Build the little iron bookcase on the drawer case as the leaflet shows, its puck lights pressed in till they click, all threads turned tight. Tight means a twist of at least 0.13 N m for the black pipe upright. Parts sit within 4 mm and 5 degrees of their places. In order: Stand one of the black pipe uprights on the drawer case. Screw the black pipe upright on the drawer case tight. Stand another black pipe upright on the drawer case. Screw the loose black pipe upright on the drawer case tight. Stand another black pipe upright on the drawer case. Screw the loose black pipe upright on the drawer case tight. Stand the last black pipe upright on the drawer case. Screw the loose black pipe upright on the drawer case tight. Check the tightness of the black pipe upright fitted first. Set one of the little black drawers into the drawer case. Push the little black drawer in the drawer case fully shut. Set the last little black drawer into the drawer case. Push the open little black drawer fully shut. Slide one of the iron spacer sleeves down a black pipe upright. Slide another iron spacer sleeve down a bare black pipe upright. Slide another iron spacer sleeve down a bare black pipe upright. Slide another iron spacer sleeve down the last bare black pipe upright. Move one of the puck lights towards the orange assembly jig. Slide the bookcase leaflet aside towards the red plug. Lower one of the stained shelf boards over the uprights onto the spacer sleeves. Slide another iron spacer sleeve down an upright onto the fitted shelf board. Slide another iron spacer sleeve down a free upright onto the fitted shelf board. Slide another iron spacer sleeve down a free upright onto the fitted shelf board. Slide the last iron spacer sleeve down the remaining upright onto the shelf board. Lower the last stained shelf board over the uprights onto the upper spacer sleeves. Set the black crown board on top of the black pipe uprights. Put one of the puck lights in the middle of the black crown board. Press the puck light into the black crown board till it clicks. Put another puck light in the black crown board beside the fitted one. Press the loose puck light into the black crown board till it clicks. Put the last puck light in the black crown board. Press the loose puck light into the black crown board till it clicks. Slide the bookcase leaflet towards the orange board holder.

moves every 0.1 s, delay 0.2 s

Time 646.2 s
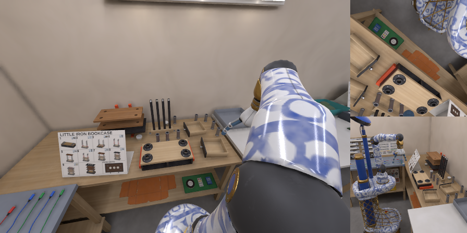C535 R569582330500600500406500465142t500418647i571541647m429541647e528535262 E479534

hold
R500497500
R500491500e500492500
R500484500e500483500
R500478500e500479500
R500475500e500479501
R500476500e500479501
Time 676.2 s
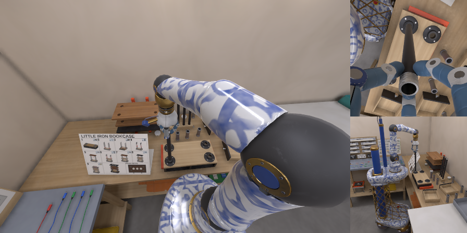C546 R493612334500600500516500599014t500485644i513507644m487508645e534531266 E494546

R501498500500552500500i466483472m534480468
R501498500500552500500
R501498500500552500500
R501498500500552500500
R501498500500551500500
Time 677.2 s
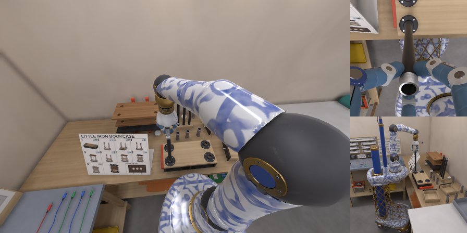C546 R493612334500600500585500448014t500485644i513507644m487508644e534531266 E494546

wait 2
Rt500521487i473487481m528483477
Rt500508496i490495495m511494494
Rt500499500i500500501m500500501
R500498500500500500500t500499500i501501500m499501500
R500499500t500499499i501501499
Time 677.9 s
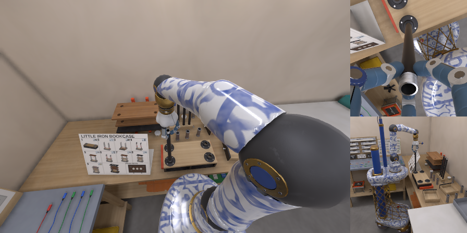C546 R493612334500600500568500427015t500485645i513507645m486508645e534531266 E494546

R500500500500496500500t500499499i501501499m499501499
R500500500500478500500t500495500i504503500m496503500
R500500500500459500500t500493501i506504501m494504500
R500500500500450500500m495503501
R500500500500449500500t500497501i504502501
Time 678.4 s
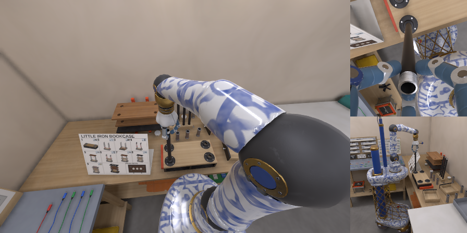C546 R493612334500600500578500437022t500481645i516509645m483510645e533531266 E494546

R500499500500448500500m498501501
R501499500500449501500t500499501
R501500500500449501500
R500500500500448500500
R500500500500448500500
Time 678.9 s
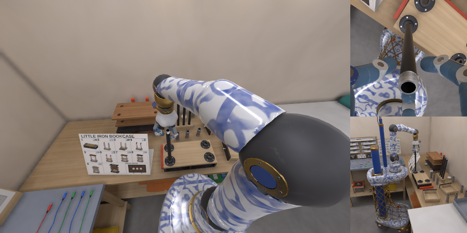C546 R493612334500600500596500527035t500475646i522512646m478513646e534531266 E494546

R500500500500448500500
R500500500500449500500
R500500500499449500500
R500500500499448500500
R500499500500448500500
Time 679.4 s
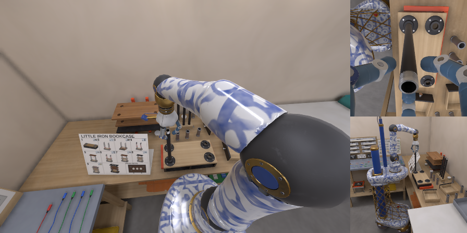C546 R493612334500600500531500595035t500474647i522512646m478513646e534531266 E494546

R500499500500449500500
R500500500500449500500
R500500500500449501500
R500500500500448501500
R500500500500448500500
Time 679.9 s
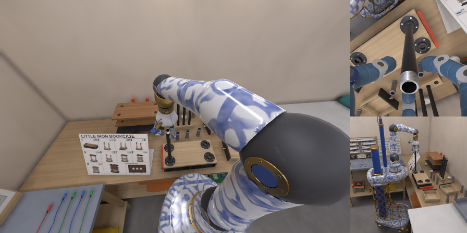C546 R493612334500600500439500579035t500474647i522512646m478513646e534531266 E494546

R500500500500448500500
R500499500500448500500
R500499500500449500500
R500500500500449500500
R500500500500448500500
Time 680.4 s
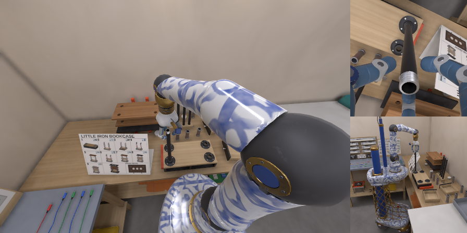C546 R493612334500600500400500493035t500474647i522512646m478513646e534531266 E494546

R501500500500448500500
R500500500500449500500
R500500500500449500500
R500500500500448500500
R500500500500448501500
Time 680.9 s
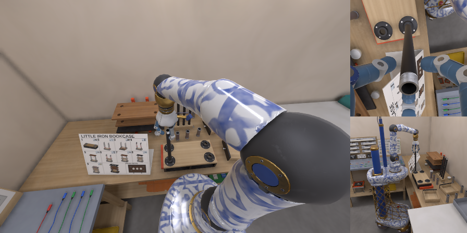C546 R493612334500600500450500414035t500474647i522512646m478513646e534531267 E494546

R500499500500453501500
R500499500500470500500
hold
R500500500
hold
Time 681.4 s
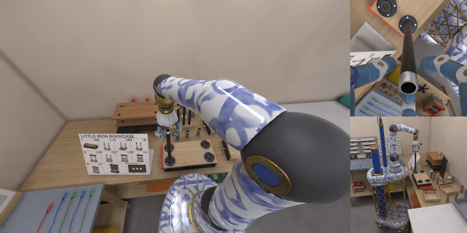C546 R493612334500600500531500405035t500474647i522512646m478513646e534531267 E494546

Rt500503500i498499500m502499500
R500500500t500508500i494497500m507496500
R500500500501500500500t500511500i490495500m510494500
Rt500508497i490495496m510494496
R500500500t500501500i499500500m501499500
Rt500506498i495497498m506496497
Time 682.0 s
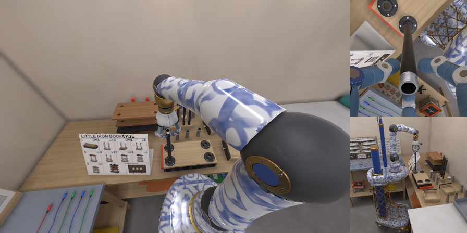C546 R493612334500600500532500405023t500481647i517510646m483510647e534531266 E494546

Rt500518491i480488488m522488487
Rt500529482i467480473m534480472
Rt500531479i464479468m537479467
Rt500526484i469483476m532482475
Rt500520489i475486483m526485482
Rm525485482
R500499500500504500500i476487484m525485483
R500500500500522500500
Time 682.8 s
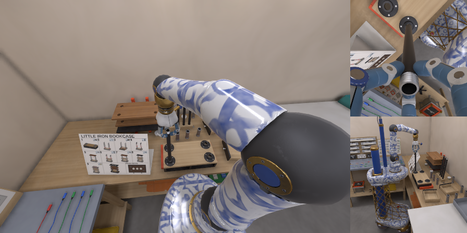C546 R493612334500600500532500405014t500485646i513507645m487508646e534531266 E494546

R500500500500541500500t500519489m524486483
R500500500500549500500t500520489i475487483m525485482
R500500500500551500500t500523487i472485480m528484479
R500499500500552500500t500525485i470484477m531482476
R500499500500551500500t500526483i468483475m532481474
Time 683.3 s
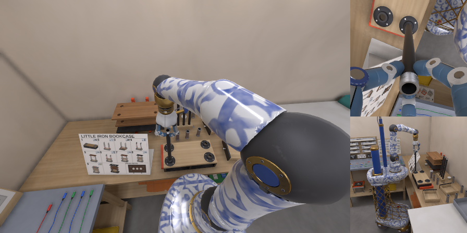C546 R493612334500600500481500402015t500485646i514507645m486508646e534531267 E494546

R500500500500551500500t500525484
R500500500500552500500i469483476m531482475
R500499500500552500500
R500499500500551500500
R500500500500552500500
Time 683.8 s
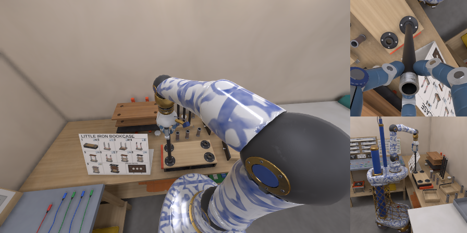C546 R493612334500600500408500461014t500486646i514507645m487508646e534531266 E494546

R500500500500552500500
R500499500500551500500
R500499500500551500500
R500500501500551500500
R500500501500552500500
